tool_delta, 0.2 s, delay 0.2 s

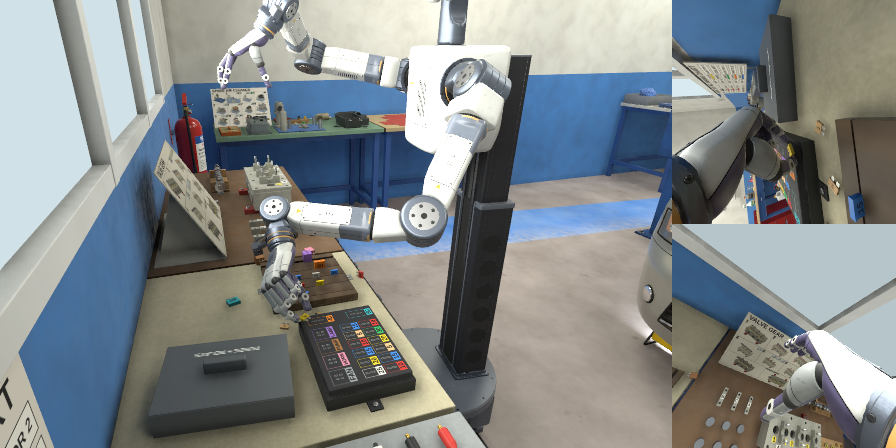R -241 91 1171, 0 100 0, -98 0 -19, 96, tips 15 -12 123, 21 106 124, 4 106 125, -13 107 122, -28 104 102. L -75 498 715, 61 71 -35, 51 -1 86, 15, tips 15 -26 124, 15 -68 126, 7 -44 74, -10 -41 66, -22 -39 59. Base. Camera 1352, 0 39 92, 100 0 0

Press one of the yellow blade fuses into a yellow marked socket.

R500500500t500500500 L504500507510468507499t500500500i500500500r500500500l500500500 B500500500
